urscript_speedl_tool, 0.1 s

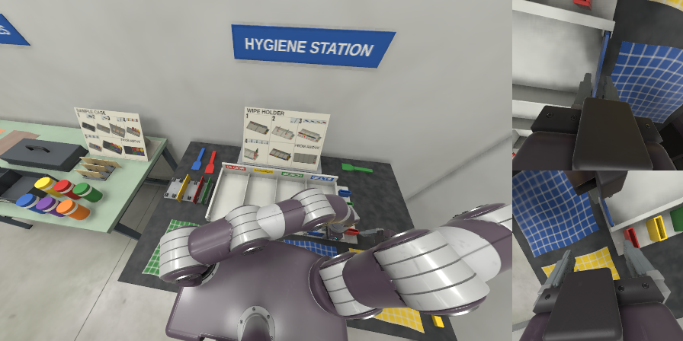R 433 739 150, -40 90 15, 36 0 93, 92. L 320 814 221, -1 100 0, -16 0 -99, 25. Base. Camera 873, 0 81 58, 100 0 0

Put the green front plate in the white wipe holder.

speedl(in_tool([0.000, 0.000, 0.000, 0.00, 0.00, 0.00]), a=5) # right
rq_move(7) # right
speedl(in_tool([-0.099, -0.004, -0.070, 0.01, 0.02, -0.09]), a=5) # left
rq_move(188) # left
set_base([0.000, 0.000, 0.00])
